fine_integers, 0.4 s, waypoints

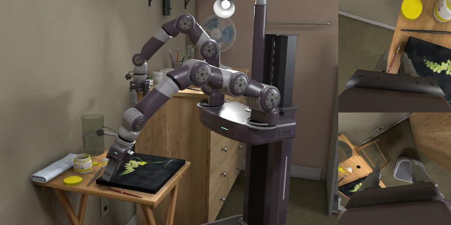R 357 -359 867, 1 1 -100, -87 -48 -1, 81. L 671 129 748, 35 -24 -91, -65 -76 -5, 35. Camera 1033 1349 1278, -43 -87 -24, -90 44 0
35739,-35896,86749,-26996,15908,-28,8068,67091,12850,74776,27776,-10527,6417,3505

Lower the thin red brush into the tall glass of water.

35680,-35911,86763,-27011,15905,-36,8068,59720,22760,74486,27280,-14236,1865,1696
